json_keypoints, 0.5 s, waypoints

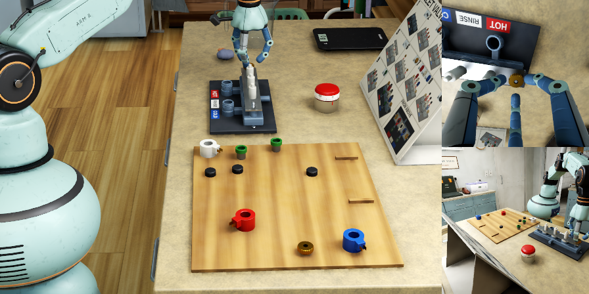R 472 -498 950, 0 -1 -100, 94 -34 1, 37, tips 0 -26 147, 23 13 147, -22 13 146. Base. Camera -1285 -414 1697, 87 0 -50, -1 -100 -2
{"arm": {"points": [471.8, -497.7, 1069.7, 445.6, -488.8, 949.5, 498.9, -508.1, 949.8], "thumb": [0.0, -26.4, 146.9], "index": [23.5, 12.9, 146.8], "middle": [-22.1, 13.3, 146.4]}, "base": [0.0, 0.0, 0.000]}

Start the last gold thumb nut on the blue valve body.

{"arm": {"points": [469.4, -498.1, 1085.3, 438.2, -487.3, 965.2, 501.3, -510.2, 965.5], "thumb": [0.0, -33.2, 146.9], "index": [28.8, 16.5, 146.8], "middle": [-28.7, 16.8, 146.4]}}
